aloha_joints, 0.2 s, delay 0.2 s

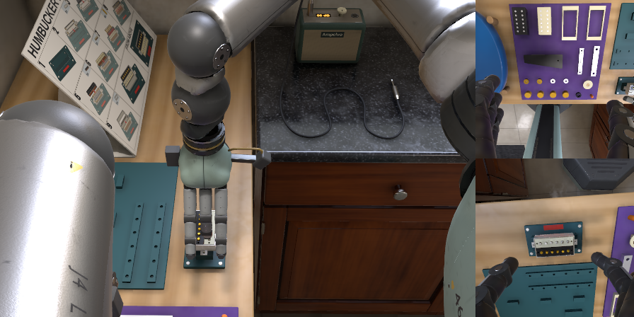R joints 112 67 -119 126 -77 2 52, 409 -331 104, 0 1 -100, -9 100 1, 92, tips 0 -56 145, 23 95 135, 0 54 147, -23 98 134. L joints 130 4 -116 97 -62 37 -86, 485 -27 256, 0 0 -100, 0 -100 0, 126, tips 0 76 145, 23 -74 147, 0 -74 147, -23 -74 147. Torso joints 719. Base. Camera 311 150 769, 7 -66 -75, -100 -10 0
[2.269, 0.065, -2.027, 1.701, -1.078, 0.640, -1.507, 1.00, 0.000, 0.076, 0.145, 0.023, -0.074, 0.147, 0.000, -0.074, 0.147, -0.023, -0.074, 0.147, 1.956, 1.169, -2.080, 2.202, -1.347, 0.030, 0.904, 0.73, 0.000, -0.056, 0.145, 0.023, 0.095, 0.135, 0.000, 0.054, 0.147, -0.023, 0.098, 0.134, 0.719, 0.000, 0.000, 0.000]

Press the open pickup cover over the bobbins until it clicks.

[2.270, 0.064, -2.027, 1.698, -1.078, 0.641, -1.509, 1.00, 0.000, 0.076, 0.145, 0.023, -0.074, 0.147, 0.000, -0.074, 0.147, -0.023, -0.074, 0.147, 2.163, 1.196, -2.150, 2.286, -1.409, 0.146, 0.948, 0.75, 0.000, -0.057, 0.145, 0.023, 0.102, 0.130, 0.000, 0.055, 0.147, -0.023, 0.103, 0.129, 0.718, 0.000, 0.000, 0.000]
